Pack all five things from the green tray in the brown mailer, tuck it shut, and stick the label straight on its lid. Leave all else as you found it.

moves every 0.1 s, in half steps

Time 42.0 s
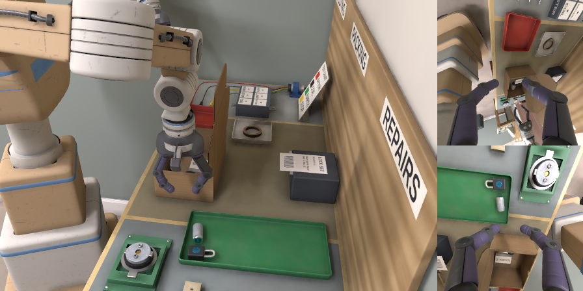C533 R485635411500600505400500504036t500474646i500526647e470538363 L462613537527585455595470501040t500529646i500472646e400555601

R558574455486492502500
R542570481
R517556493
R502530498
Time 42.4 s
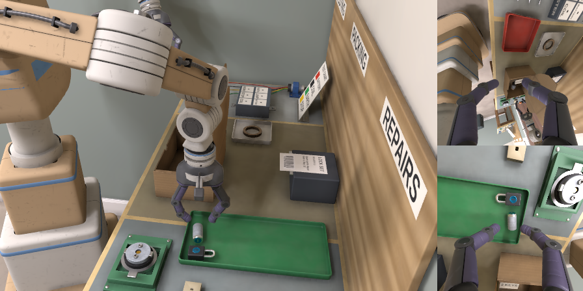C533 R493648406499600500400499502036t500474646i500526647e473545368 L462613537527585455595470501040t500529646i500472646e400555600

hold
hold
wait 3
R498498502
hold
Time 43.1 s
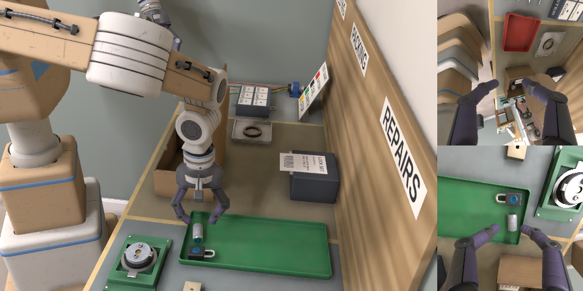C533 R493649407499600500400499502036t500474646i500526647e473545368 L462613537527585455595470501040t500529646i500472646e400555600

R498496502
hold
hold
R498498500
R498506502500496498500
